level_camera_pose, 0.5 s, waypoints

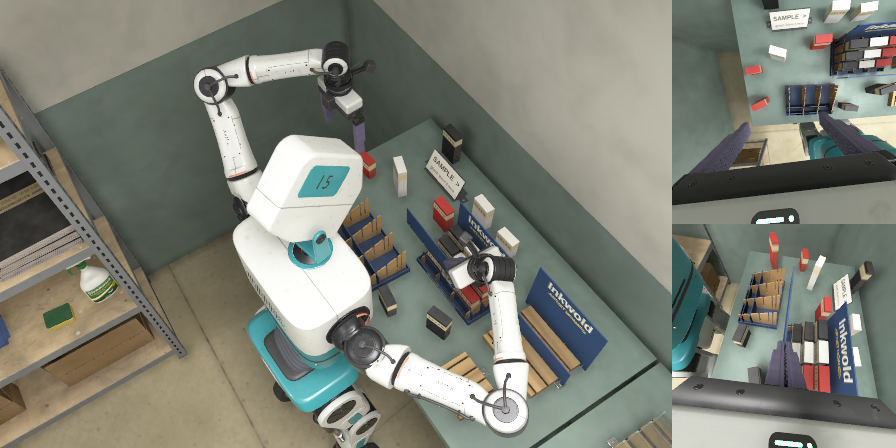R 174 1476 794, -30 80 52, 87 0 50, 2. L -85 1304 1103, 0 100 0, 57 0 -82, 128. Base. Camera 1716, -7 84 53, 100 8 0
R543869449470580552587500550002 L479826526500600500557500418128 B500500500

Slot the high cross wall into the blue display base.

R505883475471580553588500548000
